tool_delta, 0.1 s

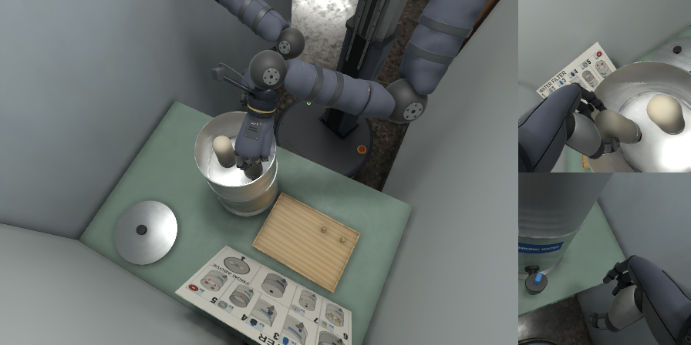R -57 813 532, 0 100 0, -97 0 -23, 35, tips 15 12 125, 15 81 125, 6 44 74, -10 40 66, -21 39 59. L -64 678 291, 0 100 0, 35 0 94, 29, tips 16 -16 125, 16 -75 125, 6 -45 63, -10 -43 56, -22 -42 51. Base. Camera 995, -6 94 34, 100 6 0

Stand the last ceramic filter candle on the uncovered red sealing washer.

R500500500t500500500i500500500m500500500r500500500l500500500 L498500507500500500485t501478495i502523494m500500500r500500500l501500500 B500500500
